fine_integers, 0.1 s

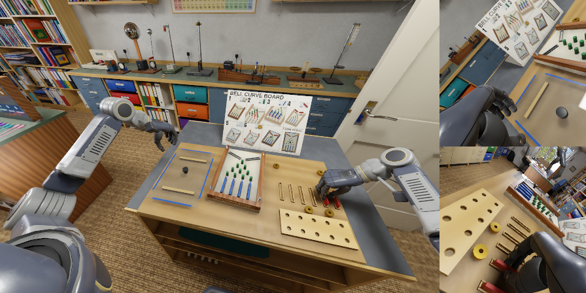R 519 -316 35, 0 4 -100, 1 100 4, 1, tips 15 37 124, 24 54 126, 6 54 125, -10 40 64, -21 39 58. L 551 333 151, 0 0 -100, -91 42 0, 39, tips 15 -20 124, 21 -74 125, 4 -74 125, -12 -74 122, -28 -76 109. Base. Camera 117 18 564, 74 16 -65, 21 -98 0
51902,-31602,3471,-165,-31404,-701,144,1531,3738,12370,2386,5359,12583,646,5406,12488,-1008,3997,6377,-2140,3946,5798,55081,33265,15135,-16858,26502,27,3934,1525,-1966,12413,2094,-7376,12507,410,-7424,12501,-1237,-7429,12168,-2754,-7623,10933,0,0,0

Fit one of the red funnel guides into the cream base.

52274,-30853,5302,-711,-31401,-702,0,1713,5299,11824,2116,4402,12182,605,4774,12153,-1008,3997,6085,-2024,3942,5641,55072,33250,15152,-16858,26502,23,3955,1484,-1944,12364,2091,-7396,12510,411,-7395,12544,-1240,-7414,12168,-2752,-7680,10927,-14,-8,-1
